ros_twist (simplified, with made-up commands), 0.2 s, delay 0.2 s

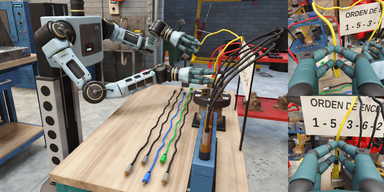R 692 -58 165, 99 -10 3, -10 -99 7, 0, tips 19 -4 131, 19 9 132, -19 10 132, -19 -8 131. L 612 96 257, 92 -14 -37, -19 -98 -10, 0, tips 18 3 129, 19 -10 130, -19 -10 129, -19 6 128. Base. Camera 704 -1022 417, -28 90 -34, 95 30 0

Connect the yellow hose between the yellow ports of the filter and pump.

right_twist: {linear: {x: 0.013, y: -0.002, z: 0.000}, angular: {x: 0.08, y: 0.68, z: -0.01}}
right_gripper: {position: 0.000}
right_thumb: {thumb_x: 0.000, thumb_y: 0.000, thumb_z: 0.000}
right_index: {index_x: 0.000, index_y: 0.000, index_z: 0.000}
right_middle: {middle_x: 0.000, middle_y: 0.000, middle_z: 0.000}
right_ring: {ring_x: 0.000, ring_y: 0.000, ring_z: 0.000}
left_twist: {linear: {x: 0.000, y: 0.000, z: 0.000}, angular: {x: 0.00, y: 0.00, z: 0.00}}
left_gripper: {position: 0.000}
left_thumb: {thumb_x: 0.000, thumb_y: 0.000, thumb_z: 0.000}
left_index: {index_x: 0.000, index_y: 0.000, index_z: 0.000}
left_middle: {middle_x: 0.000, middle_y: 0.000, middle_z: 0.000}
left_ring: {ring_x: 0.000, ring_y: 0.000, ring_z: 0.000}
cmd_vel: {linear: {x: 0.000, y: 0.000}, angular: {z: 0.00}}
